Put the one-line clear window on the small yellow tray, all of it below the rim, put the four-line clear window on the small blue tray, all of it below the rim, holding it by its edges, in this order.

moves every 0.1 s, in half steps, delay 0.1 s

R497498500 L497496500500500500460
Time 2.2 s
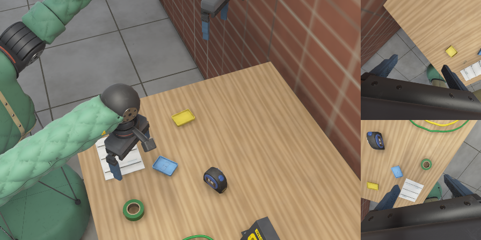C550 R459723402500600500447500415110e352684336 L519717528500600500447500415110e442691625

L493498493500502500460
L489502483500508500460
R496496499 L481508465500516500460
L473516445500526500460
L465522427500534500460e522484463
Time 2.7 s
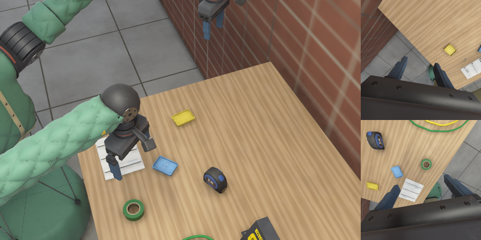C550 R459723402500600500447500415110e351684336 L516719522500600500438500421044e444691622

L460528418500538500478e525480457
L460528416500540500500e526480453
L458532417499540499500e528486452
L458532417499540499500e531488449
L458532417500540500500e532488445
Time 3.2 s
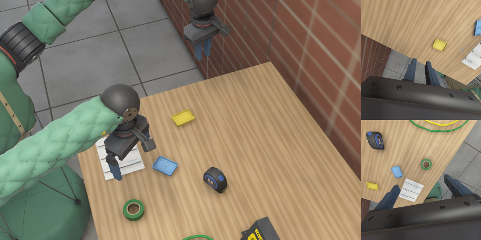C550 R459723402500600500447500415110e352684336 L506728500500600500415500448022e449686613

L458534414500540500500e533488440
L460536416499540501500e533490437
L458536417499542501500e533492437
L460536418500540500500e533494435
L461540420499540499500e533498432
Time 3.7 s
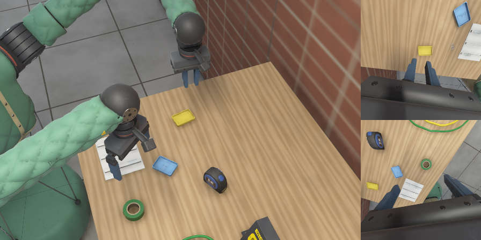C550 R459723402500600500447500415110e352684336 L496738479500600501402500482022e456683599

L461540420499540499500e533500429
L461542420499540501500e535504428
L461542423499540501500e533506426
L461546423500540500500e533508423
R497498500 L462546424499540499500e532512422
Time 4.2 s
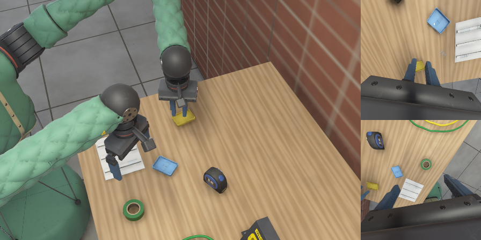C550 R459723402500600500447500415110e352684336 L486750458500600500402500518022e462682582

L464550425499540499500e532516422
L462552427500540500500e530518420
L465552430500538500500e529522422
L468550435499536501500e525522426
L475542451499528501500e521522439
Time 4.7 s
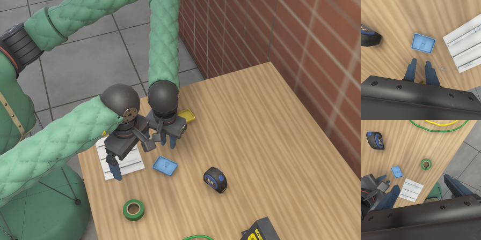C550 R459723402500600500447500415110e352684336 L478764440500600500414500551022e468686564

L483526469499520499500
L489514483499510499500
hold
L496498499500500500500
L497496500
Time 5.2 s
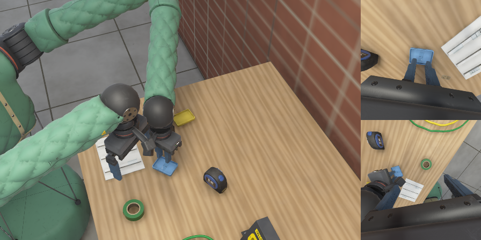C550 R459723402500600500447500415110e352684336 L475768435500600500419500559022e470687559

hold
hold
hold
L497494500
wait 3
L497506500
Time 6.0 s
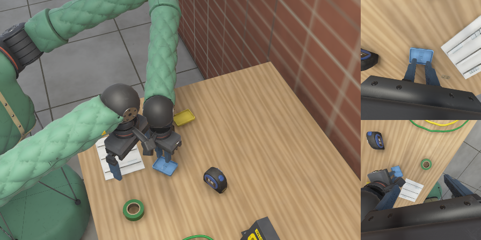C550 R459723402500600500447500415110e352684336 L475768435500600500419500558022e470687559

L499518501500496500500
L499536504500494500500
L497544503500492500500
L499538501e510520482
L499526499
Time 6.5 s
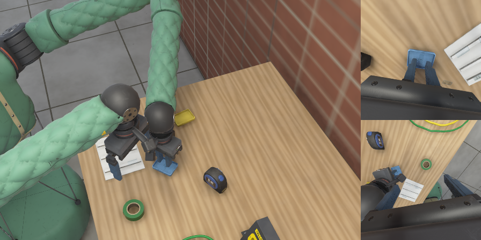C550 R459723402500600500447500415110e352684336 L475777436500600500416500555022e471691559

L497514500
L497508500
hold
hold
hold
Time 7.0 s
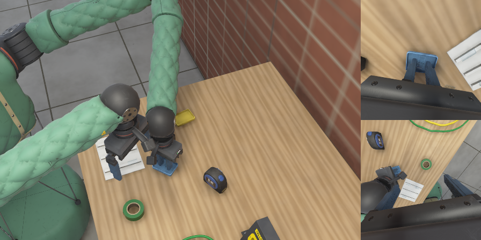C550 R459723402500600500447500415110e352684336 L476780436500600500416500555022e472692558

L496496499500500500495
hold
L497496500500500500495
L497496500500500500495
L497496500500500500495
hold
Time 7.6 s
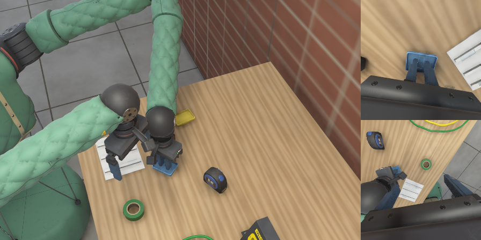C550 R459723402500600500447500415110e352684336 L475780436499600500416500555012e472692559

L499498499501500499496
hold
L497498500500500500497
L497498500
hold
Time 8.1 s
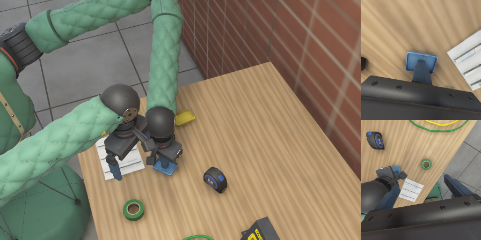C550 R459723402500600500447500415110e352684336 L475780436500600500416500555000e472692558

hold
L497496500499500499522
L497494500
hold
hold
L497500500
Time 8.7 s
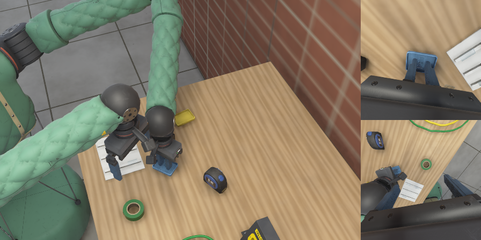C550 R459723402500600500447500415110e352684336 L475779436500600499416500555022e472692559

L497502500
L499502499
hold
hold
hold
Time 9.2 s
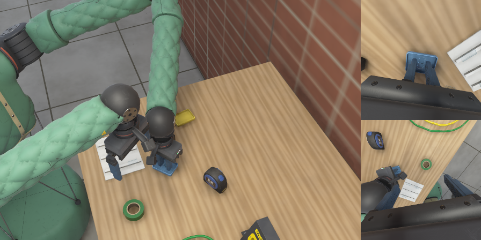C550 R459723402500600500447500415110e352684336 L475780436500600499416500555022e472692559

L497498500500500500495
hold
L497498500500500500495
L497498500501500499495
L497496500501500499495
hold
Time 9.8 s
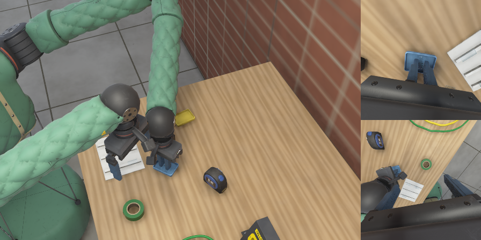C550 R459723402500600500447500415110e352684336 L475780436500600500416500555014e472692558

L497498500500500500496
L497498500500500500504
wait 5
L499486499
L499472501500498500500
L503456517500486500500e493486510
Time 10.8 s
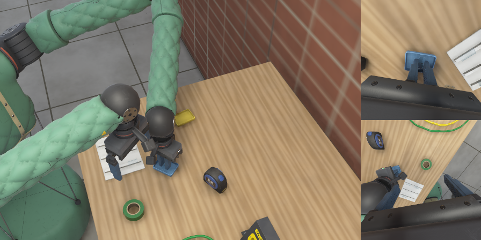C550 R459723402500600500447500415110e352684336 L475778436500600500416500554013e472691559

L506452534500472500500e489482526
L512458551500466500500e488488541
L515470562500464500500e489498548
L518480568500462500500e489504554
L518488571501460501500e489508554
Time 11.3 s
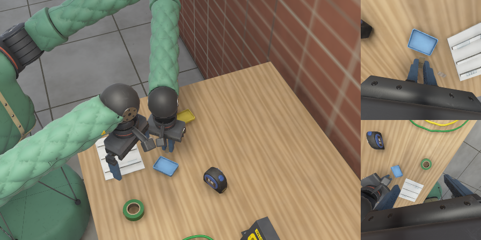C550 R459723402500600500447500415110e352684336 L479769449500600499404500528013e467688573

L518492571501462501500e488510555
L516496569501464499500
L516498569501462499500
L518502568500462500500
L519506569500462500500
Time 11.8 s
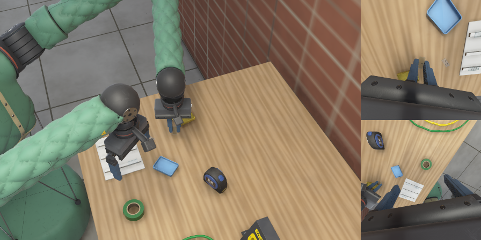C550 R459723402500600500447500415110e352684336 L484769467500600500400500494013e463691590

L518506571500462500500e491546558
L516510569501462499500e492548551
L516514563501464499500e489538548
L512516551501470501500e492524531
L506512534501480501500
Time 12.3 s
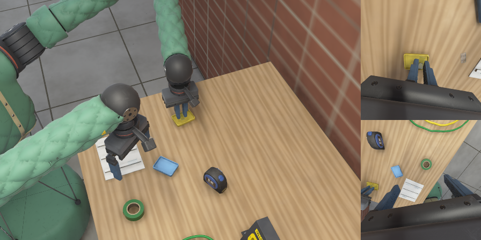C550 R459723402500600500447500415110e352684336 L489773484500600500407500463013e459700605

L503506517
hold
hold
hold
L496506501499498499500
L494514503
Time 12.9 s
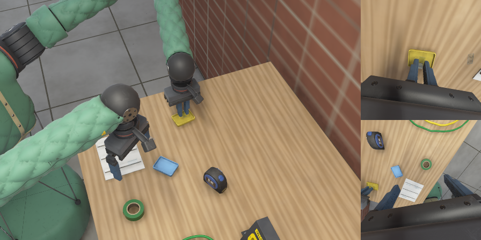C550 R459723402500600500447500415110e352684336 L490774486500600500409500459013e458701607

L494520503500500500500
L497520500
L499514499
L497506500
L497500500
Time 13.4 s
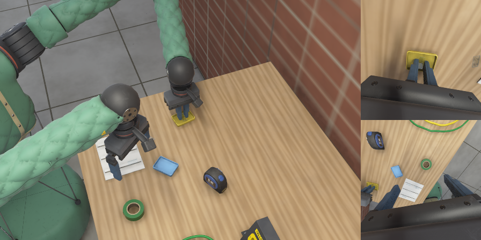C550 R459723402500600500447500415110e352684336 L490780486500600500409500459013e459703607

hold
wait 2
L497498500500500500510
L497498500500500500505
hold
hold
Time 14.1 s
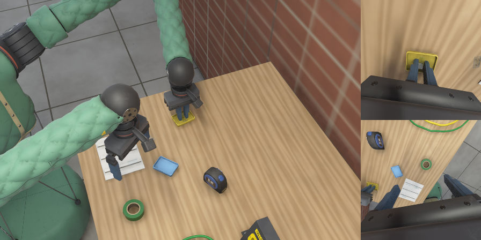C550 R459723402500600500447500415110e352684336 L490780486500600500409500459021e459703607

hold
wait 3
L497486500
L496472499500498500504
L486456489500490500500e503478483
L471450478500482500500
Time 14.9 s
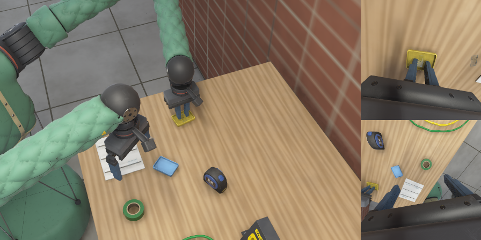C550 R459723402500600500447500415110e352684336 L489776486500600500410500456022e458701607

L449456461501474499500
L432470447501468499500
L423486441500464500500e518466445
L423498441499464501500e518466439
L426508444500466500500e519472438
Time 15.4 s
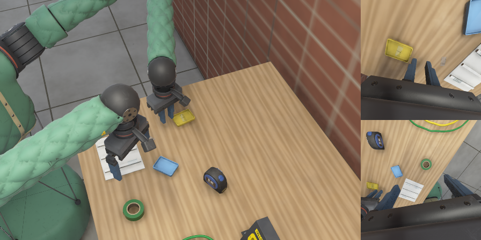C550 R459723402500600500447500415110e352684336 L473770473500600500426500433022e460692597

L433514451500470500500e521482439
L452514464500478500500e518490450
L469512478499486501500e512494465
L486506492e508504483
hold
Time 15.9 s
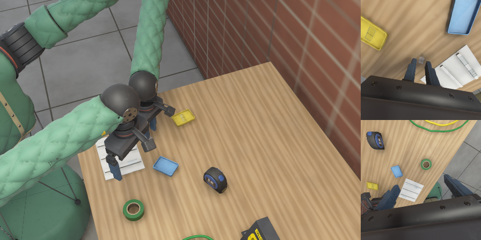C550 R459723402500600500447500415110e352684336 L462774465500600500439500421022e463688588

R497496500
hold
hold
hold
L496510499500502500500
L494522497500506500500
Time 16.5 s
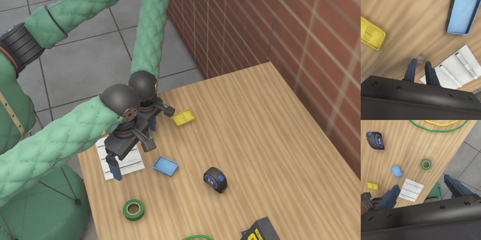C550 R459723402500600500447500415110e352684336 L462774465500600500438500421022e463689588

L497530497
L499528499
L497520500501502499500
L497510500
L496502499
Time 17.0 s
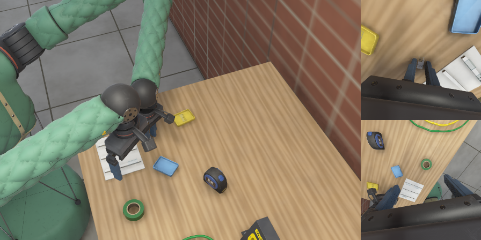C550 R459723402500600500447500415110e352684336 L462781465500600501436500423022e465692586

hold
L497498500
hold
L497498500500500500495
hold
L497498500500500500495
L497498500500500500495
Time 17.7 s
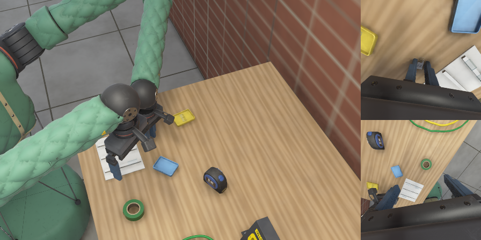C550 R459723402500600500447500415110e352684336 L462781465500600500436500423018e465692587

hold
L497498500500500500496
hold
L497498500500500500496
L497498500500500500504
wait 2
L499484499
L500468494500498500500e500488489
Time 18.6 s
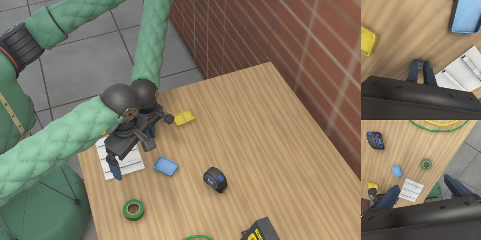C550 R459723402500600500447500415110e352684336 L462780465500600500436500423013e465692587

L510452476500494500500e501476473
L521446453501490499500e508472449
L535458425501486499500e518476416
L541478406500486500500e524486398
L546500402499486499500e526496394
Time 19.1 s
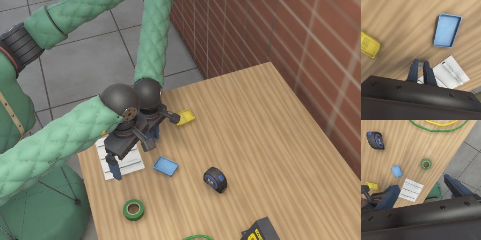C550 R459723402500600500447500415110e352684336 L470771448499600501444500417013e466685573

R497498500 L543510410499486499500e523504399
L530514435499490499500e518508419
L517512460499494499500
R496494501 L507506482499496499500
hold
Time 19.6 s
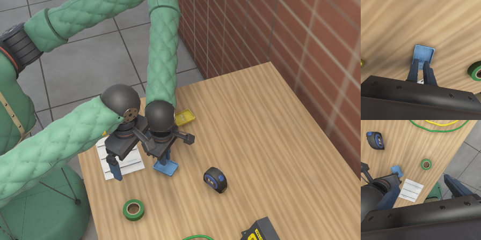C550 R459723402500600500447500415110e352684336 L476774436500600500450500414013e469685558

L499498499
hold
hold
hold
R497498500 L497508500
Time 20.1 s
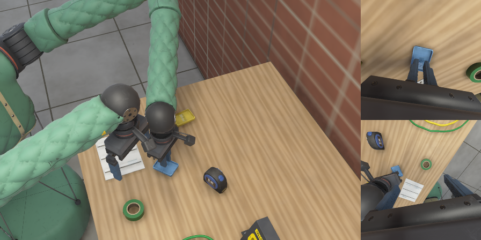C550 R459723402500600500447500415110e352684336 L476774435500600500450500413013e469685557

L494516500
L496522499
L497520500
R496496499 L497514500
L497508500
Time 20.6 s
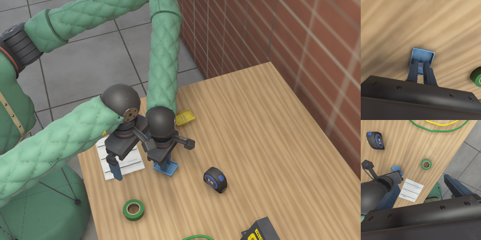C550 R459723402500600500447500415110e352684336 L476780435500600500450500413013e470688557

hold
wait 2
L499496499500500500510
L497496500500500500506
L497498500
hold
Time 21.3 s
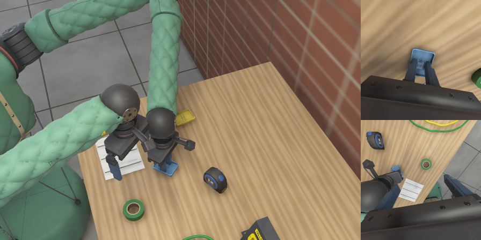C550 R459723402500600500447500415110e352684336 L476780435500600500450500413020e471688557

hold
hold
L497490500
L497476500
L499450501e494484494
L500422503e489474500
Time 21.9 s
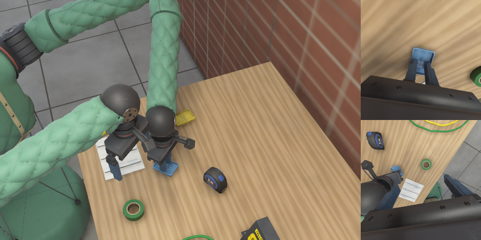C550 R459723402500600500447500415110e352684336 L476776436500600500450500413019e470686558

L506404511e486472511
L513402527e486478526
L519416535
L517444531
L512472520
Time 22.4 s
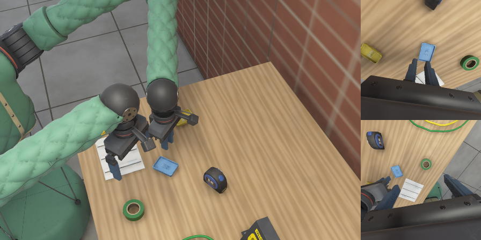C550 R459723402500600500447500415110e352684336 L480755442500600500450500413019e465680566

L504486507
L499494501
hold
hold
hold
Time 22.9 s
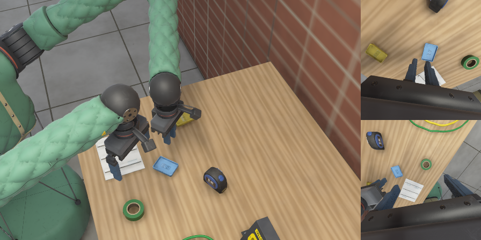C550 R459723402500600500447500415110e352684336 L480754443500600500450500413019e465680567

hold
hold
hold
hold
hold
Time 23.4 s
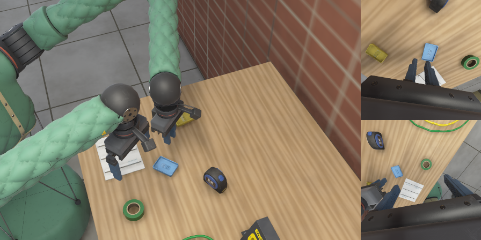C550 R459723402500600500447500415110e352684336 L480754443500600500450500413019e465680567

hold
hold
hold
hold
hold
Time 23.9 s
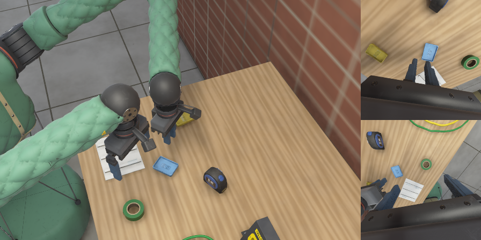C550 R459723402500600500447500415110e352684336 L480754443500600500450500413019e465680567

done
